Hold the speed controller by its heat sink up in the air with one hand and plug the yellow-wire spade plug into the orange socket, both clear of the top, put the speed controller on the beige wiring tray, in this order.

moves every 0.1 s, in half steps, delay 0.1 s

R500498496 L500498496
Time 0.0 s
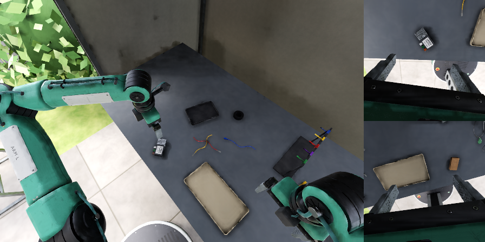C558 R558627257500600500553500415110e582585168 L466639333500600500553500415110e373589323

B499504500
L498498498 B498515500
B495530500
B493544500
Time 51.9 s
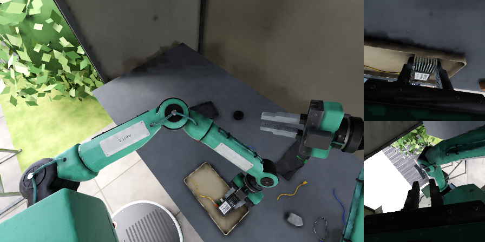C558 R545585302417534544513589456020e560613203 L544692269460586469561500421039e487611325

hold
hold
L496498500500500500519
hold
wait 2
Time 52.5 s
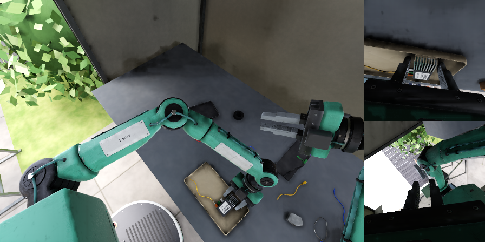C558 R545585302417534544513589456020e560613203 L544692269460586469561500421058e487611326

L498494500
L498476500
L498456500
L498438498
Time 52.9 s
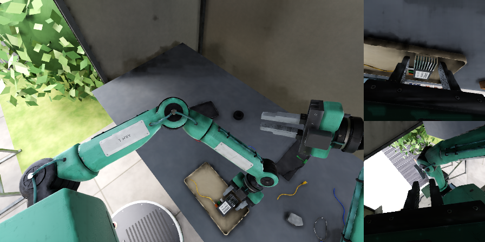C558 R545585302417534544513589456020e560613203 L544689270460586469562500421058e486609326

L498426498e494462499
L496420500e494456497
L498422500
L496430498
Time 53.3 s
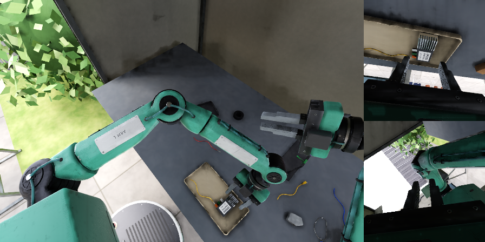C558 R545585302417534544513589456020e560613203 L544674269460587469562500421058e484599327

L498444500
L498468500
hold
L496498500
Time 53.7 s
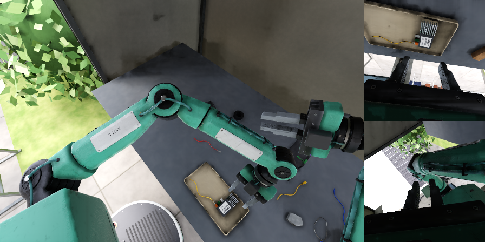C558 R545585302417534544513589456020e560613203 L544664269460586469562500421058e483596327

hold
hold
hold
hold
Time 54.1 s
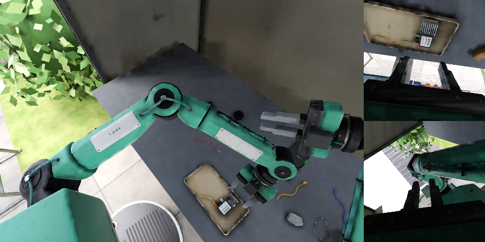C558 R545585302417534544513589456020e560613203 L543664270460586469562500421058e483596327

hold
hold
hold
hold
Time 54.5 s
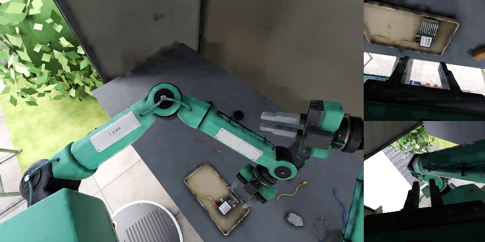C558 R545585302417534544513589456020e560613203 L543664270460586469562500421058e483596327

hold
hold
hold
hold
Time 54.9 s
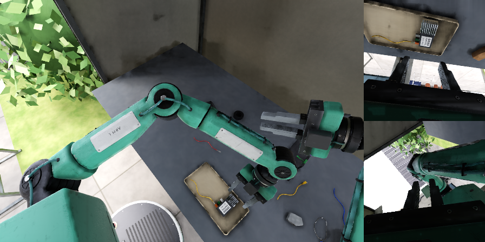C558 R545585302417534544513589456020e560613203 L543664270460586469562500421058e483596327

done
